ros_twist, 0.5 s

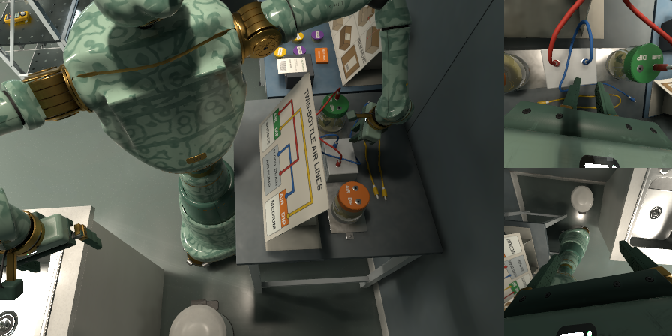R 372 -294 1321, 0 0 -100, 0 -100 0, 110. L 203 497 1034, -30 -17 -94, -81 56 16, 28. Base. Camera 657 16 1959, -45 13 -89, 36 93 -5

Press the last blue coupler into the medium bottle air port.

right_twist: {linear: {x: 0.000, y: 0.000, z: 0.000}, angular: {x: 0.00, y: 0.00, z: 0.00}}
right_gripper: {position: 0.110}
left_twist: {linear: {x: -0.057, y: 0.040, z: 0.040}, angular: {x: 0.51, y: -0.17, z: 0.43}}
left_gripper: {position: 0.028}
cmd_vel: {linear: {x: 0.000, y: 0.000}, angular: {z: 0.000}}
